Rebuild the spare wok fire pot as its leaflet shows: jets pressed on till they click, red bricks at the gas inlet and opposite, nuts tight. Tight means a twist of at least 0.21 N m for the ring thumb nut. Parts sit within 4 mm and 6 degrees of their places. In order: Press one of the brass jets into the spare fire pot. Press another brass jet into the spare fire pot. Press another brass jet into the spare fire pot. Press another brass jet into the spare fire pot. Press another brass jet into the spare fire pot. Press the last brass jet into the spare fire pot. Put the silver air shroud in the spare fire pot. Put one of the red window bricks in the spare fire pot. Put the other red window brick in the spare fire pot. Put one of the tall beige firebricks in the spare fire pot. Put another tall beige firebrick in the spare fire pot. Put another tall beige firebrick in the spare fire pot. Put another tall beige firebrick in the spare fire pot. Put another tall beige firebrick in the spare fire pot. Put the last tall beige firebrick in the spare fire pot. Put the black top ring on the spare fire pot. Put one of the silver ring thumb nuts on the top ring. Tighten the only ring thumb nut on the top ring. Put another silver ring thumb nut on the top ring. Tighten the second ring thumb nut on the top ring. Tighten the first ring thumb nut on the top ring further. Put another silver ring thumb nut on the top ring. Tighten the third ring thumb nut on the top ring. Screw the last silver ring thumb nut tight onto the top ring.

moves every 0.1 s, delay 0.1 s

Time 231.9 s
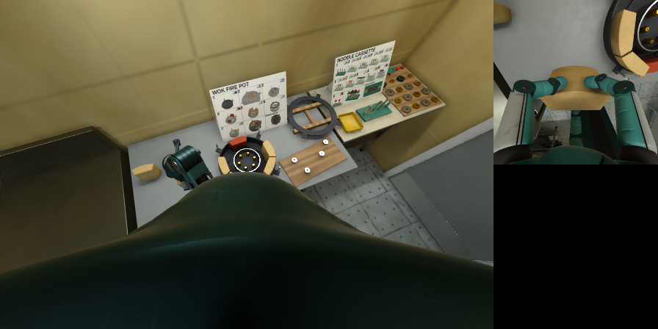C567 R448666311500600507594502466040t500476649i521512650m468519652e497644255

R538469533502509500500t499515493i474497488m540476475
R538469534502509500500t499514493i474498488m540476475
R538469536502509500500t499514493i474498488
R537469537503509500500t499514494i474499489
R537468537504509501500t498514494i475499489
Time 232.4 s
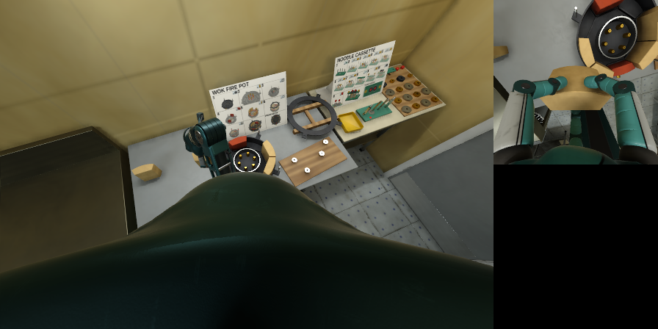C567 R467651329500599511587505452040t500476649i521512650m468519652e496642268

R537468536504509501500t498514494i475500489m540476474
R538468536504509501500t498514494i475500489m540476474
R539468536503509500500t498513494i475501489m540476474
R538469535503509500500t498513494i475501490m540476474
R538469533502509501500t498513494i475501490m540476474
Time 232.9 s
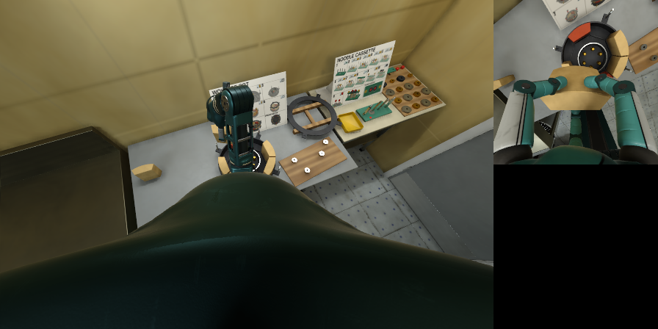C567 R487636349501599517578510439040t500475650i521512650m468519652e501634287

R538469532502509501500t498513494i475502490m540476474
R539469532502509501500t498513494i475502490m540476474
R537470530501509501500t498513494i475502490m540476474
R536471528501508501500t498513494i475502490m540476474
R531475522500507501500t498513494i475502490m540475474
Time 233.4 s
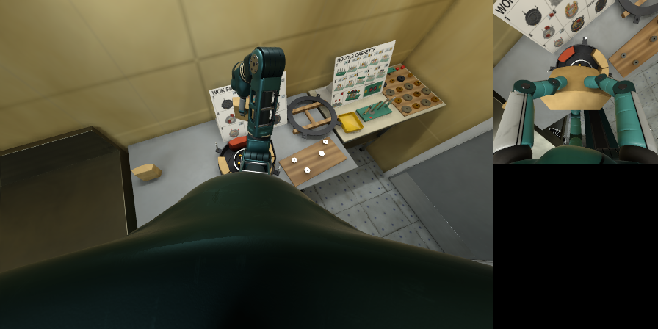C567 R506621366501598518567513427040t500475650i521512650m468519652e511622303

R525480517499506501500t498513494i475502490m540475474
R517485511499505501500t498513494i475502490m540475473
R510489506t498513494i475502490m540475473
R504494502t498513494i475502490m540475473
Rt498513494i475502490m540475473
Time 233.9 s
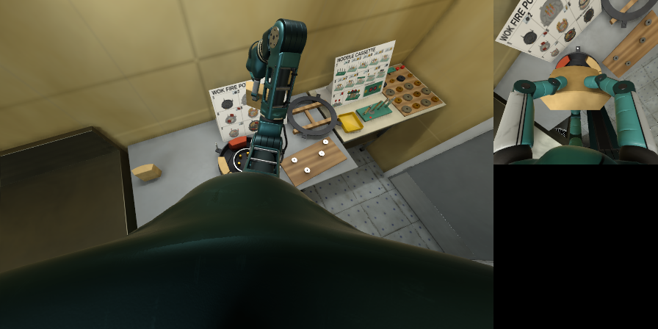C567 R517614373501599517561513422040t500475650i521512650m468519652e518613310

Rt498513494i475502490m540475473
R500497498500501500500t498513494i475502490m540475473
Rt498513494i475502490m540475473
Rt498513494i475502490m540475473
Rt498513494i475503490m540475473
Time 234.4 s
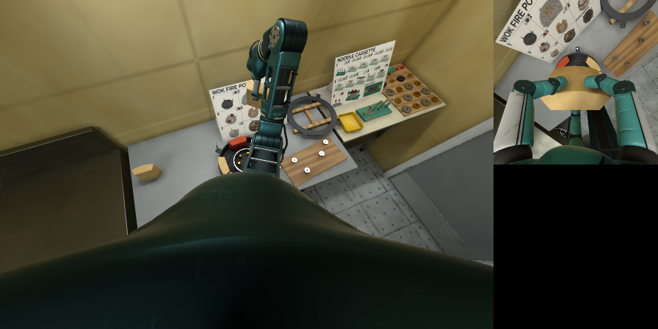C567 R517614373502599517560513421040t500475650i521512650m468519652e518612311

Rt498513494i475503490m540475473
R499497498t498513494i475503490m540475473
R499496498t498513494i475503490m540475472
Rt498513494i476503490m540475472
Rt498513494i476503490m540475472
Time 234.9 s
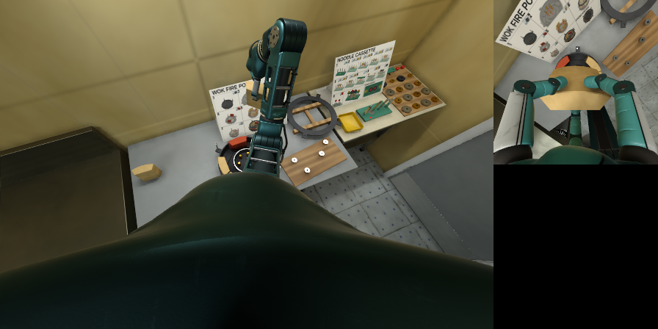C567 R517614373502599517560513421040t500475650i521512650m468519652e518613311

Rt498513495i476503491m540475473
Rt498513494i476503491m540475473
R500499498t498513494i476503491m540475473
R500502498t498513494i476503491m540475473e500504501
R500508498t498513494i476503491m540475472e501509501
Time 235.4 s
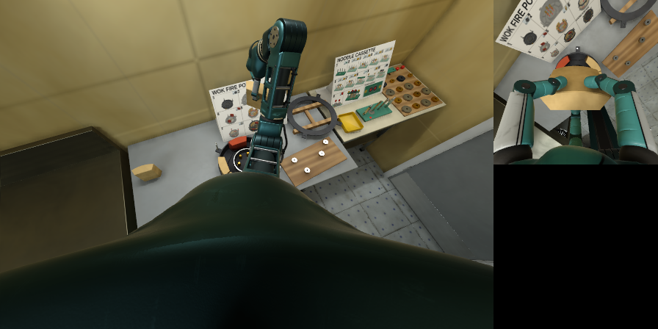C567 R517614373502599517560513421041t500475650i521512649m468519652e518612311

R500513499t498513494i476503491m540475472e501515502
R500518499t498513494i476503491m540475472e500519501
R500522499t498513494i476503491m540475472e500522500
R499524499t498513494i476503491m540475472e500524498
R499522499t498513494i476503491m540475472e500522499
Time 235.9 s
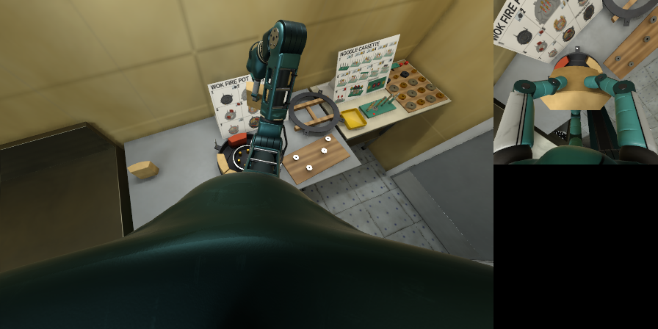C567 R517615373502599517560513421041t500475650i521512649m468518652e518612310

R500519499t498513494i476503491m540475472e500520500
R500517499t498513494i476503491m540475472e501519501
R500518498t498513494i476503491m540475472e501520501
R500517499t498513494i476503491m540475472e501520502
R500518499t498513494i476503491m540474472e501520502
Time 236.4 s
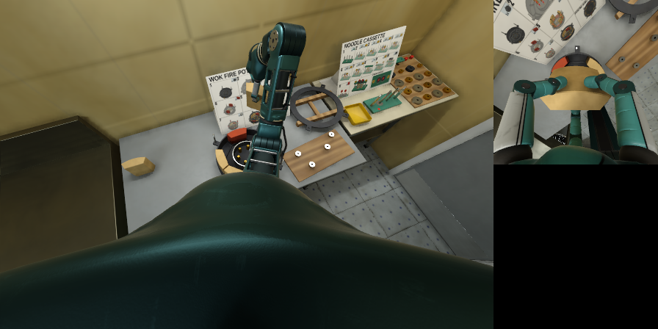C567 R517616373502599517560513421041t500475650i521512649m468518652e518613310

R500519499t498513494i476503491m540474472e501521501
R500520498t498513494i476503491m539474472e500521500
R500518499t498513494i476503491m539474472e500520501
R500517499t498513494i476503491m539474472e500520501
R499518499t498513494i476503492m539474473e500520501
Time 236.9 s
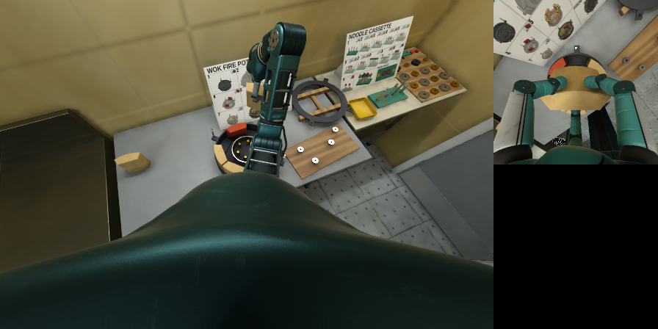C567 R517616373502598517560513421041t500475650i521512649m468518652e518612310

R499518499t498513494i476503492m539474473e500520501
R500519499t498513494i476503492m539474473e501520501
R500518499t498513494i476503491m539474473e501520501
R500517499t498513494i476503491m539474473e501520501
R500518499t498513494i476503491m539474473e501520501
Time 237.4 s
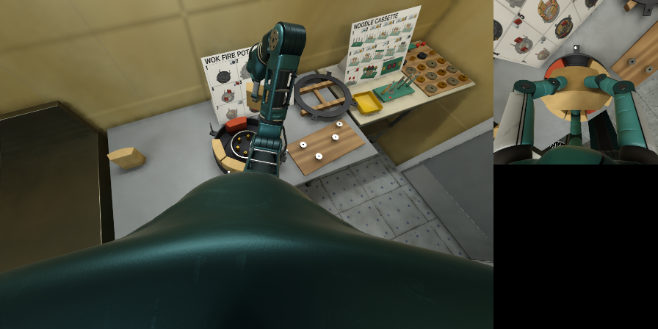C567 R517616373502599517560513421041t500475650i521512650m468519652e518612310

R500517498t498513494i476503491m539474473e501519502
R500513498t498513494i476503491m539474473e501517504
R500506499t498513494i476503491m539474473e501512503
R500501499t498513494i476503491m539474473
Rt498513494i476503491m539474473
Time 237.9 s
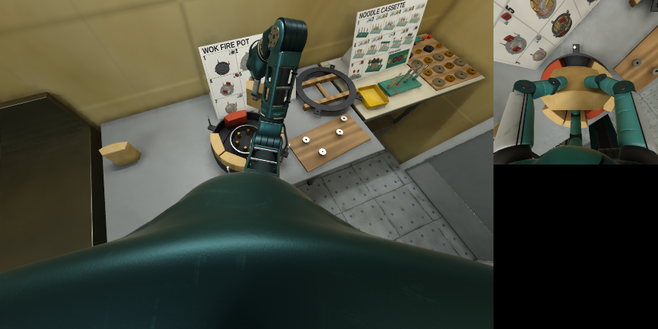C567 R517614373502599517560513421041t500475650i521512650m468519652e518612311

Rt498513494i476503491m539474473
Rt498513494i476503491m539474473
Rt498513494i476503491m539474473
R500498500t498513494i476503491m539474473
R500500502498500500500t498513494i476503491m539474473
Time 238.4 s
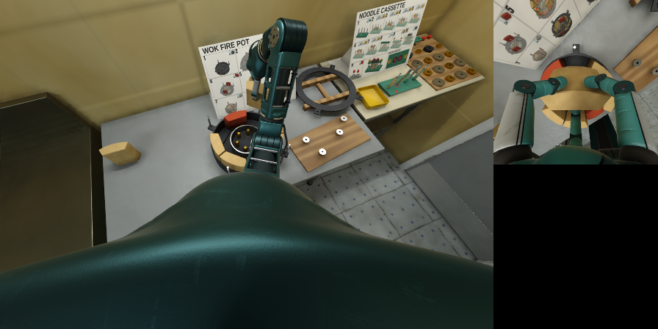C567 R517614373502599517560513421041t500475650i521512650m468519652e518612311

R500503505496499501500t498513494i476503491m539474473
R501508508494499501500t498513494i476503491m539474473
R502511511493500501500t498513494i476503491m539474473
R502512513492500501500t498513494i476503491m539474473
R502511513492500501500t498513494i476503491m539474473
